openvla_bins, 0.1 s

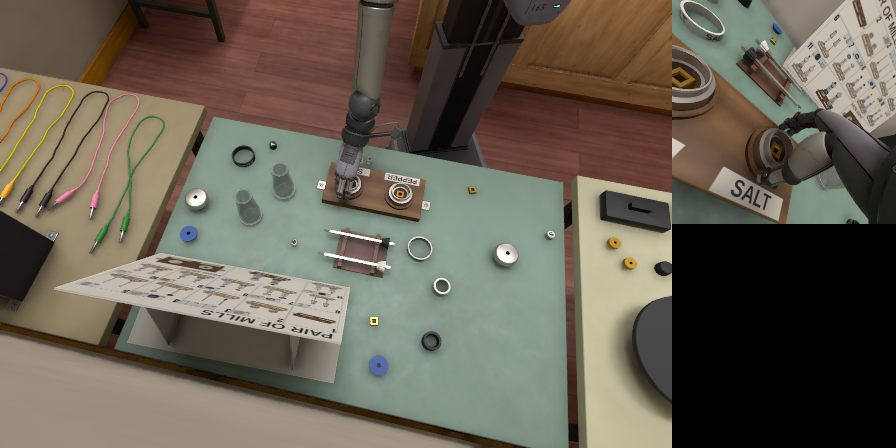R 34 -100 984, -2 41 91, -38 84 -39, 62, tips 12 2 105, 21 77 106, 5 77 106, -8 31 51. Base. Camera 897, 2 -41 -91

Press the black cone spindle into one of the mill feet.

128 128 128 128 128 128 236 128 128 128 128 128 128 128 128 128 128 128 128 128 128 128
